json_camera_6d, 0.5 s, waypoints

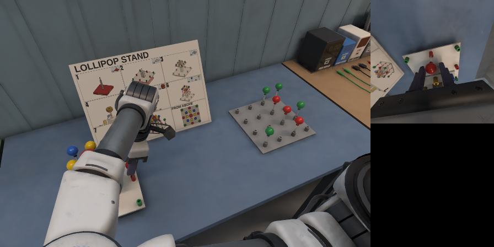R -153 113 636, -26 74 62, 35 67 -66, 35. Base. Camera 636, -2 -70 -72
{"arm": {"position": [-0.153, 0.113, 0.636], "rotation": [0.901, -0.043, 0.432, 0.346, 0.670, -0.656], "gripper": 0.035}, "base": [0.000, 0.000, 0.000]}

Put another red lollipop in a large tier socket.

{"arm": {"position": [-0.072, 0.062, 0.639], "rotation": [0.872, -0.094, 0.481, 0.420, 0.649, -0.635], "gripper": 0.035}, "base": [0.000, 0.000, 0.000]}
